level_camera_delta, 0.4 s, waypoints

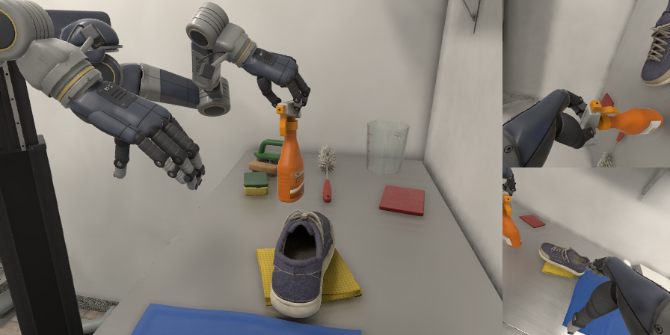R -133 180 490, 12 97 23, 97 -7 -22, 96, tips 15 -13 123, 21 105 124, 4 106 126, -13 107 122, -28 104 102. L 81 152 809, 36 84 40, -86 14 49, 18, tips 16 -32 124, 23 -64 125, 5 -65 125, -10 -43 56, -22 -42 51. Camera 1307, 0 34 94, 100 1 0

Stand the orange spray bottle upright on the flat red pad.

R500500500t500500501i500500500m500500500r500500500l499500499 L575494514500507500485t504462481i497520492m500518492r500501500l500500500
